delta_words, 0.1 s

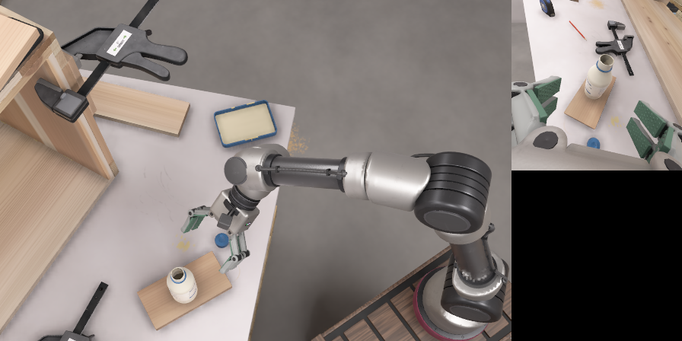R -100 1282 407, -51 71 -49, -69 0 73, 112. Camera 1439, 0 91 42, 100 0 0

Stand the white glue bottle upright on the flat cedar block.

R right 9 up 20 away 9 tipaway 0
